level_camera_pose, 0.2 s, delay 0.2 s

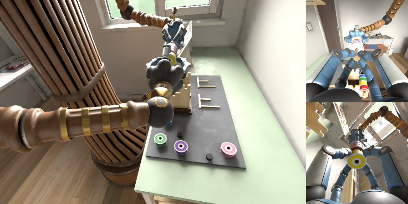R 34 268 544, 18 -2 98, -1 -100 -2, 53, tips 0 -36 179, 36 0 178, 0 36 179, -37 0 178. L 66 266 723, -18 0 -98, -70 -71 13, 16, tips 0 17 179, 19 0 179, 0 -18 179, -17 0 179. Base. Camera 602, -7 66 75, 99 11 0
R509567386518498598499400498053t500500500i500500500m500500500r500500500 L516566431482500402430429513016t500500500i500500500m500500500r500500500 B500500500

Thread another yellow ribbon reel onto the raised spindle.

R509568387518497598499400497038t500512495i485500493m499481492r518500493 L516566431482500402430429513001t502485491i488499494m500524485r513500494
